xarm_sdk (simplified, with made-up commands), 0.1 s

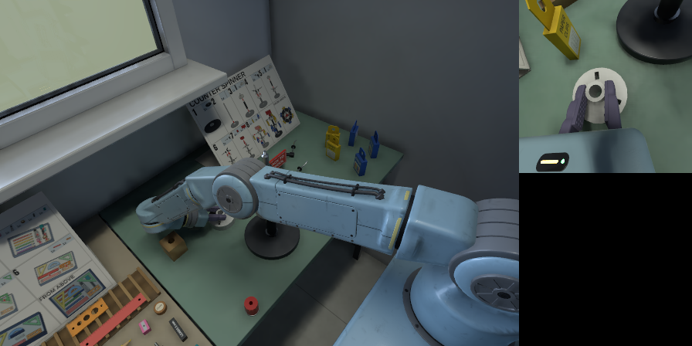R 638 59 34, -33 -78 -53, -92 39 1, 25. Base. Camera 126 354 738, 54 -49 -69, -73 -68 -8
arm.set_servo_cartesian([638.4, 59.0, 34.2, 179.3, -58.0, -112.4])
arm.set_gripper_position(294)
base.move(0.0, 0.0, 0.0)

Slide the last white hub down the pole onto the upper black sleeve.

arm.set_servo_cartesian([638.4, 59.0, 37.8, 179.4, -58.0, -112.4])
arm.set_gripper_position(0)
